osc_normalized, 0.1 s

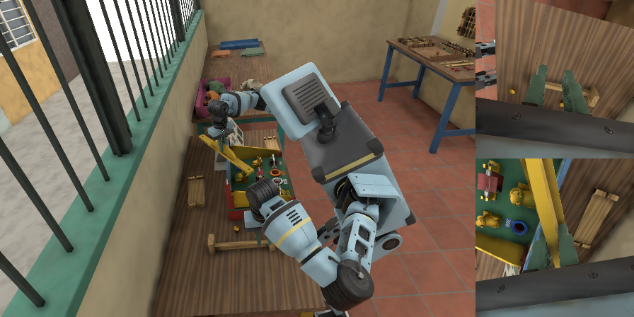R 539 -212 317, 0 -1 -100, 81 58 0, 12. L 400 331 301, 0 0 -100, 100 0 0, 22. Base. Camera 441 932 1065, 2 -81 -58, -100 3 -8

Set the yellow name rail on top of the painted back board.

[-0.007, -0.023, -0.010, 0.000, 0.001, -0.110, 1.00, 0.000, 0.000, 0.000, 0.000, 0.000, 0.000, 0.59, 0.000, 0.000, 0.000]
